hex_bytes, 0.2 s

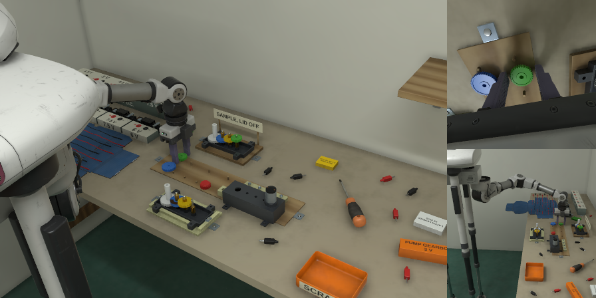R -184 869 1309, 0 100 -1, 60 1 80, 44. Camera 892, -3 55 84, 100 6 0

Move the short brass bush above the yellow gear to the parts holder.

8007FE7B480080080099F
